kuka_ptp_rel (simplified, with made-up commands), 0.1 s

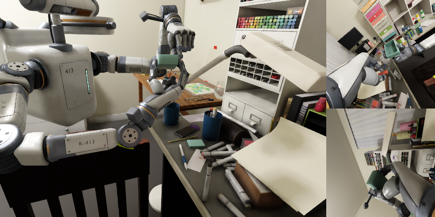R joints 64 41 -71 89 40 44 166, 489 -31 1157, -32 56 76, 86 50 0, 46, tips 15 15 124, 24 76 125, 6 77 126, -10 42 56, -22 42 51. L joints 82 31 -26 96 77 -93 8, 481 80 1153, 21 -27 -94, -65 68 -34, 1, tips 15 -36 125, 16 -59 126, 6 -45 63, -10 -43 56, -22 -42 51. Torso joints 492. Camera 692 -516 1247, -37 84 -39, 91 41 3

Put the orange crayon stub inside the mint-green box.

R: GRIP(31.4)
L: PTP_REL {A1 3.68, A2 -2.48, A3 -0.18, A4 -4.36, A5 1.37, A6 -0.92, A7 -2.38}
L: GRIP(0.0)
